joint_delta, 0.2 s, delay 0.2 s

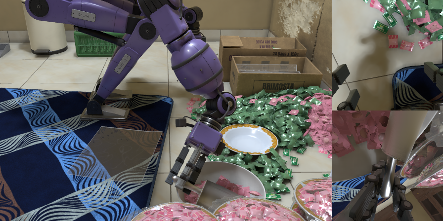R joints 47 63 -44 47 42 -68 21, 315 -720 143, -48 -59 -65, 7 -77 64, 20. L joints 33 19 -21 110 6 -90 33, 400 100 165, 0 0 -100, 0 -100 0, 128. Torso joints 20. Camera 276 -1444 745, 0 88 -47, 100 0 0

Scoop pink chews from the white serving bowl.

R503486469516415469598480
